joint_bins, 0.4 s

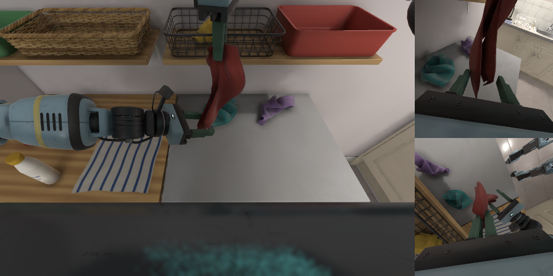R joints 129 11 -88 75 111 -103 -6, 478 -25 408, 1 -1 -100, -96 29 -1, 6. L joints 101 45 -106 121 -145 13 -134, 446 5 214, 34 -85 -40, -93 -37 1, 59. Torso joints 484. Base. Head 0 54. Camera 129 0 577, 59 0 -81, 0 -100 0

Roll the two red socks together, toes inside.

128 128 128 128 128 128 128 15 128 128 128 128 128 128 128 137 128 128 128 128 128 128
